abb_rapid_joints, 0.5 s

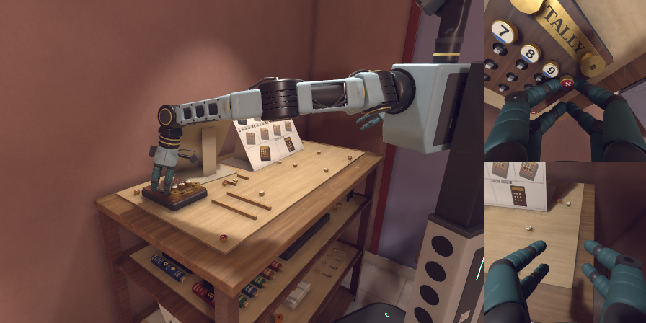R joints 104 84 -117 134 -124 30 -58, 481 -191 150, 65 46 -61, 58 -82 0, 49, tips 19 -32 131, 19 32 131, -19 32 131, -19 -32 131. L joints 64 89 -78 52 -91 67 126, 345 765 63, 8 24 -97, -94 33 0, 14, tips 19 17 131, 19 -13 130, -19 -4 131, -19 7 131. Torso joints 746. Base. Camera -474 876 418, 86 -40 -33, -42 -91 0
T_ROB_R: MoveAbsJ [103.9,84.0,-117.4,134.2,-123.8,30.1,-58.5], vmax, fine, tool0;
T_ROB_R: g_MoveTo 48.5;
T_ROB_R: Set_thumb [18.6,-32.4,130.7];
T_ROB_R: Set_index [18.6,32.3,131.3];
T_ROB_R: Set_middle [-18.6,31.8,131.1];
T_ROB_R: Set_ring [-18.6,-31.5,130.7];
T_ROB_L: MoveAbsJ [63.9,88.6,-77.9,52.4,-90.7,66.6,126.1], vmax, fine, tool0;
T_ROB_L: g_MoveTo 13.6;
T_ROB_L: Set_thumb [19.1,17.0,130.7];
T_ROB_L: Set_index [18.6,-12.9,130.3];
T_ROB_L: Set_middle [-18.6,-4.1,130.9];
T_ROB_L: Set_ring [-18.6,7.1,130.7];
Set_torso [745.5];
Set_base [0.0,0.0,0.0];

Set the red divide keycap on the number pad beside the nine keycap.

T_ROB_R: g_MoveTo 48.1;
T_ROB_R: Set_index [18.6,32.4,131.2];
T_ROB_R: Set_middle [-18.6,31.9,131.0];
T_ROB_R: Set_ring [-18.6,-32.3,130.7];
T_ROB_L: MoveAbsJ [64.6,89.1,-77.1,53.0,-91.5,67.8,126.3], vmax, fine, tool0;
T_ROB_L: g_MoveTo 33.1;
T_ROB_L: Set_thumb [19.1,25.8,130.8];
T_ROB_L: Set_index [18.6,-22.6,130.5];
T_ROB_L: Set_middle [-18.6,-21.6,131.2];
T_ROB_L: Set_ring [-18.6,21.9,130.9];
